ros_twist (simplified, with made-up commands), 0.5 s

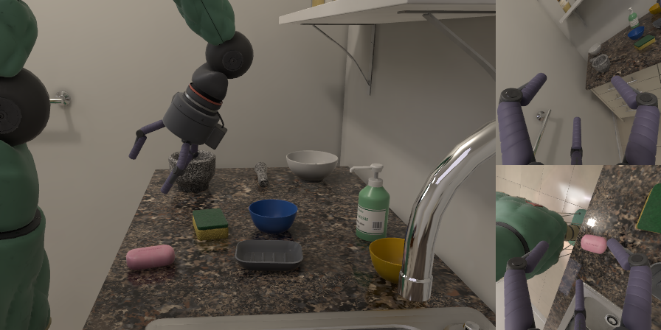R 151 -373 173, 11 52 -85, 79 -57 -25, 95. L 497 79 330, 26 -96 -14, -95 -23 -20, 102. Camera -611 -480 410, 96 -6 -28, -7 -100 0

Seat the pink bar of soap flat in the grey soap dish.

right_twist: {linear: {x: -0.020, y: 0.038, z: -0.076}, angular: {x: -0.41, y: 0.04, z: 0.56}}
right_gripper: {position: 0.095}
left_twist: {linear: {x: 0.000, y: 0.001, z: 0.000}, angular: {x: 0.00, y: 0.00, z: 0.00}}
left_gripper: {position: 0.102}
